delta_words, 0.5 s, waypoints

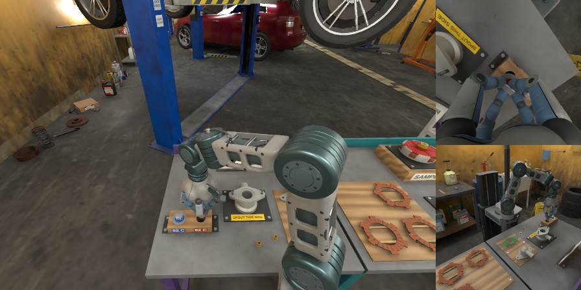R -59 587 405, 0 100 0, -100 0 -2, 22, tips 0 -21 156, 14 0 157, 0 21 156, -14 0 156. Base. Camera 1557, 0 61 79, 100 0 0

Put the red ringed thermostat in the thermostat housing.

R right 86 up 45 away 40 tipaway 0 close 15t500516492i473500482m500473484r527500482 B500500500
